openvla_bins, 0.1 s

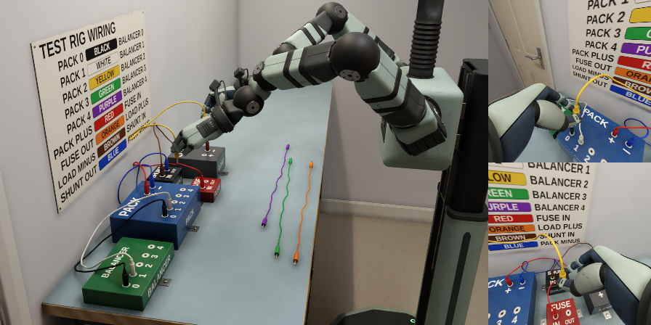R -105 -124 1385, -51 84 -17, -69 -29 66, 2, tips 12 29 104, 13 49 106, 5 37 54, -8 36 48. L -155 -35 1175, -57 47 67, 59 -33 74, 0, tips 12 -31 105, 13 -51 106, 6 -37 55, -9 -35 49. Base. Camera 678, 1 -92 -40

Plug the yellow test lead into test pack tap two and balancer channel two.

128 128 128 128 128 128 0 128 128 128 128 128 128 128 128 128 128 128 128 128 128 128 128 128 128 1 128 128 128 128 128 128 128 128 128 128 128 128 128 141 128
